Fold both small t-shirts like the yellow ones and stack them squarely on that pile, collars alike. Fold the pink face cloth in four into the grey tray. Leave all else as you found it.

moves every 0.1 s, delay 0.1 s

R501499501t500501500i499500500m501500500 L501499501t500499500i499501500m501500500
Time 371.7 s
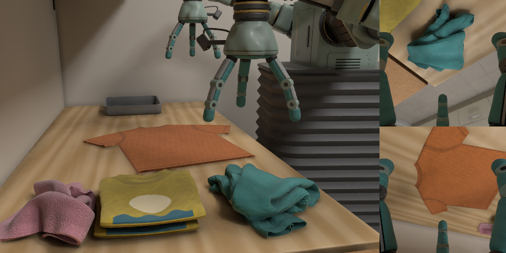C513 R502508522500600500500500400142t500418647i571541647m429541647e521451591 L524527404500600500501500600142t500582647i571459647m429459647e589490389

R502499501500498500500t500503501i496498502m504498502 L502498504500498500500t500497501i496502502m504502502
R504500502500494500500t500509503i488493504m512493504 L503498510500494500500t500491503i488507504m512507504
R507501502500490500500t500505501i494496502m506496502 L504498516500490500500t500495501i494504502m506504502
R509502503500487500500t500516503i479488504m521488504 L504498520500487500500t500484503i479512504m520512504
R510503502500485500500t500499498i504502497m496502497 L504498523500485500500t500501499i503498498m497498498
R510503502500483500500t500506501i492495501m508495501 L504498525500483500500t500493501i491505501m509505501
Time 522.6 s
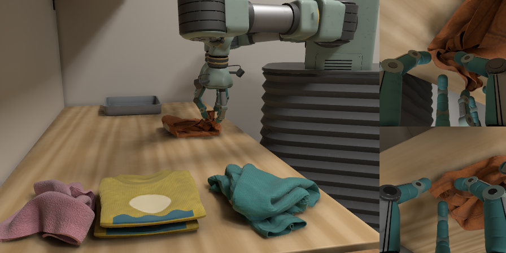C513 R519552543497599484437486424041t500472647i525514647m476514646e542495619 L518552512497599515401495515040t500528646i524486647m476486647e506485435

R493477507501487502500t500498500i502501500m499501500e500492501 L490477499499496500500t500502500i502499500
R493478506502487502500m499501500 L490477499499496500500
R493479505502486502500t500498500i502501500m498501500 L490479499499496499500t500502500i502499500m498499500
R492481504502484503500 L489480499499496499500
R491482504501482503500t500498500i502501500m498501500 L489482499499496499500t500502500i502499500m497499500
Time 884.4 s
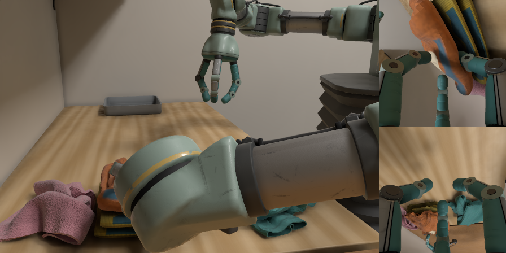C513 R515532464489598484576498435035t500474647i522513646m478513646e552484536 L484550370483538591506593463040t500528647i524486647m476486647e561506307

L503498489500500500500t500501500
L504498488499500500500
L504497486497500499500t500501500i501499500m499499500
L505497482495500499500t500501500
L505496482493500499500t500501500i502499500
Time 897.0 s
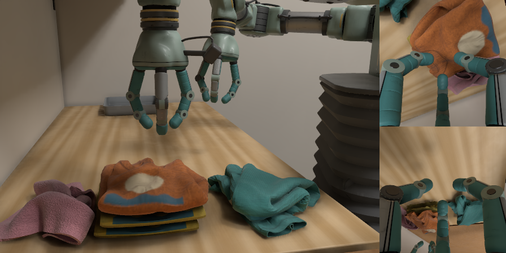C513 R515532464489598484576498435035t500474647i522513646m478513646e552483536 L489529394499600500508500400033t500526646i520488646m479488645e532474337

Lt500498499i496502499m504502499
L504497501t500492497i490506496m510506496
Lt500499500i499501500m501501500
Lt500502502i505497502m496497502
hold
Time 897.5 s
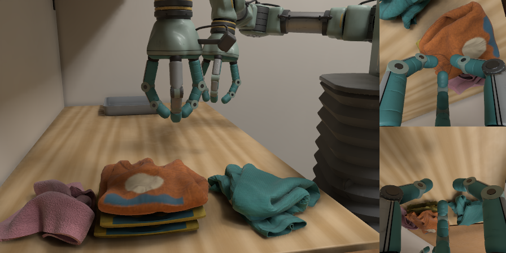C513 R515532464489598484576498435035t500474647i522513646m478513646e552484536 L492527395500600500508500400022t500522645i515491644m484491644e532473337

R504499496500499500500t500497500i503502500m497502500
R509499489501497500500 Lt500501500m498499501
R515500480501495500500t500493500i506504500m494504500
R519500473502494500500
R523501468502493500500t500493500i506504500m494504500
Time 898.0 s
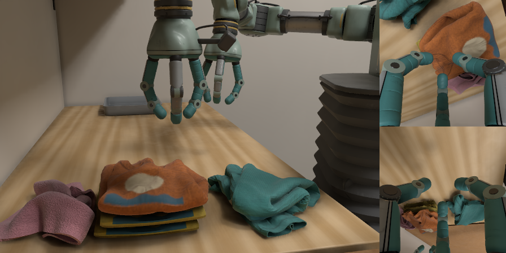C513 R517532461489598484578498437042t500471647i525515646m475515646e551483534 L492527395500600500508500400034t500525646i522488646m478487647e532473337

R526501463503492500500t500493500i507504500m493504500
R528502460503491500500t500493500
R529502458503491500500t500491500i508505500m491505500
R529501460503491500500t500494500i505503500m495503500
R527501463503492500500t500491500i509505500m491505500
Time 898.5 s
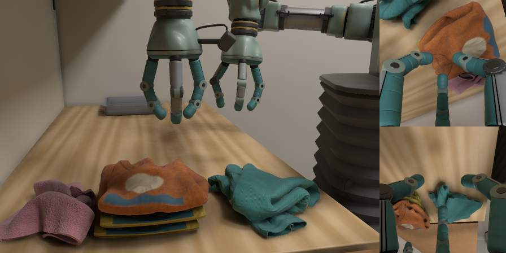C513 R528533444491599487585501448067t500458647i536521646m464521647e544479519 L492527395500600500508500400034t500525646i522488646m478487647e532473337

R524501468502492500500t500494500i506503500m495503500
R520501472502493500500t500492500i508504500m492504500
R515500480
R509499488
R505499496
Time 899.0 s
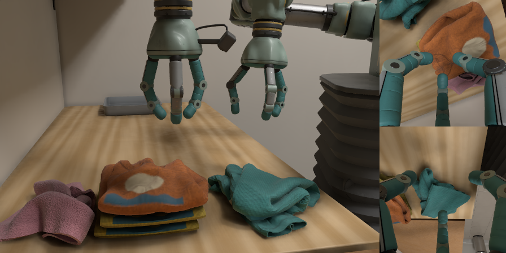C513 R536534432492599490590503457086t500449647i544526647m456526647e542477508 L492527395500600500508500400034t500525646i522488646m478487647e532473337

hold
hold
hold
hold
hold
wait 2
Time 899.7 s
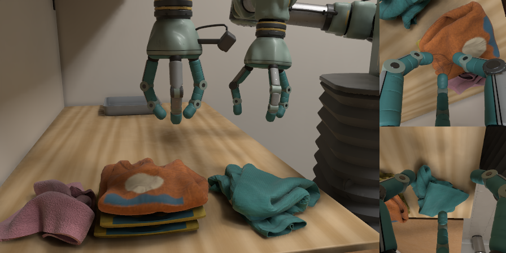C513 R537534431492599490590503457089t500448647i546526646m454526647e541477506 L492527395500600500508500400034t500525646i522488646m478487647e532473337

R501499502
hold
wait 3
R500498501 B499500501
R499498503 B498499503
R498498504500501500500 B497499506
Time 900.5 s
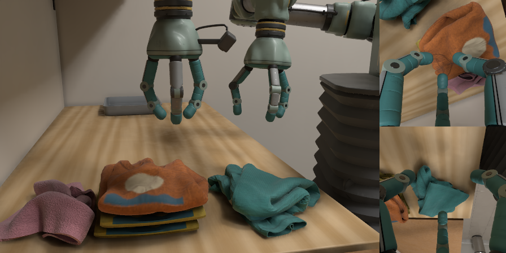C513 R536534431493599490590502457089t500448647i546526646m454526647e541477507 L492527395500600500509500400034t500525646i522488646m478487647e532473337

R496499506500502500500e500508506 B496499508
R494499508500503500500e500508506 B494498511
R493499509500503500500e501506510 B493498513
R492498511500503500500e502502511 B492497515
R491499512500504500500e502503511 B491497516
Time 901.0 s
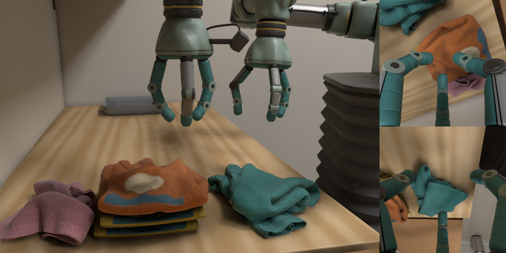C513 R537534430493599490590502457089t500448647i546526646m454526647e542478506 L497526390500600500512500401034t500525646i522488646m478487647e538473334

R488499513500504500500 B490496519
R487498515500505500500 B490497520
R487499515500505500500 B489496522
R485499516500506500500 B488496523
R485499517500506500500 B487496524
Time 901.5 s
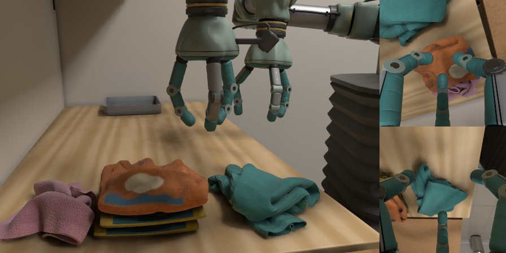C513 R537534430493599490591502458089t500448647i546526646m454526647e543478506 L505527382500600500519500402034t500525646i522488646m478487647e550473329

R485498518500506501500 B487496524
R485499519500506501500 B487496525
R484499519500506500500 B487495525
R483499519500506500500 B487495525
R484499518500506500500 B487495525
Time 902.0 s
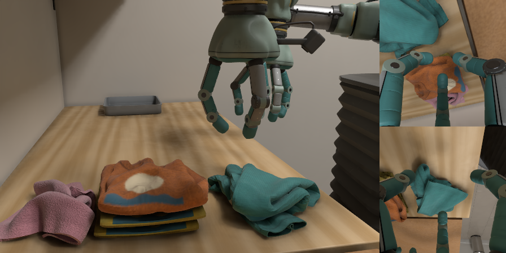C513 R537534430493599490591502458089t500448647i546526646m454526647e545479506 L517527372500600501528500404034t500525646i522488646m478487647e566474323

R484499518500506500500 B487496524
R485499517500505500500 B488496523
R485498516500505500500 B488496522
R486499516500505500500 B489496522
R487499515500505501500 B489497520
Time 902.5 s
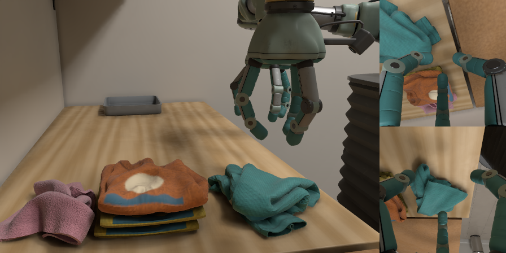C513 R537534430493599490591502458089t500448647i546526646m454526647e546479506 L530527364500600501536500407034t500525646i522488646m478487647e583474320

R488499514500505501500 B491497518
R490499512500504500500 B491497516
R490498511500504500500 B493497514
R492499510 B493498512
R494498508500502500500 B495498510
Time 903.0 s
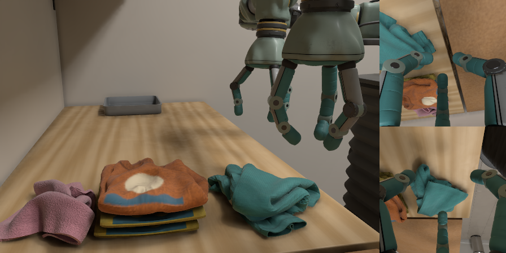C513 R537534430493599490591502458089t500448647i546526646m454526647e547479506 L539527359500600501541500409034t500525646i522488646m478487647e595474318

R495499506500502500500 B496499508
R497498505 B498499505
hold
hold
hold
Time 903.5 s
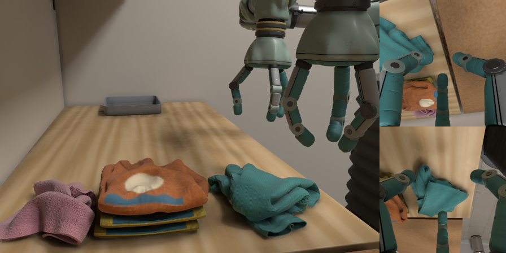C513 R537534430493599490591502458089t500448647i546526646m454526647e548479506 L542527357500600500543500410034t500525646i522488646m478487647e600474317

R501499501
hold
hold
L502500503499504501500
L503501505499508502500
L505502507498511502500
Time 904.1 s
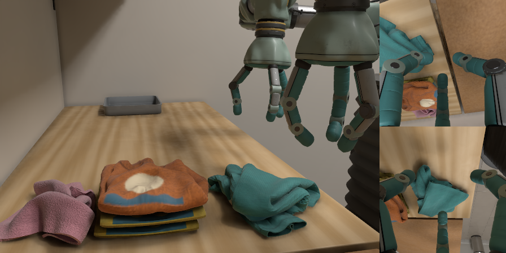C513 R537534431493599490591502458089t500448647i546526646m454526647e548479506 L542527358500600500541500409034t500525646i522488646m478487647e599474317

L506502507498512502500
L506502508498512503500
L505503508498513503500
L506503509498514503500
L506503509498515503500
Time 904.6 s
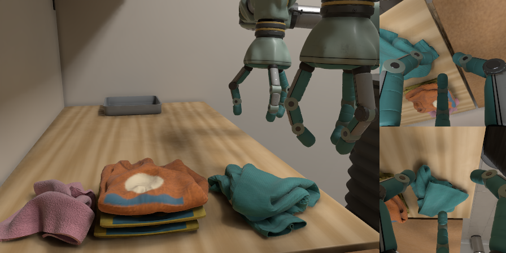C513 R537534431493599490591502458089t500448647i546526646m454526647e548479506 L544529361495600498522499403034t500525646i522488646m478487647e600474316

L506503509498516503500
L507504510498517504500
L507504510498518504500
L508505511497518504500
L508504511497519504500
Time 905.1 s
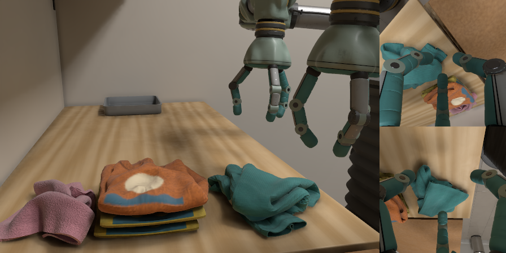C513 R536534431493599490591502458089t500448647i546526646m454526647e548479506 L546530364490599497500497400034t500525646i522488646m478487647e601475316

L508505512497520504500
L508505512497522505500
L509506512497522505500
L509506513497523505500
L509506513497523505500
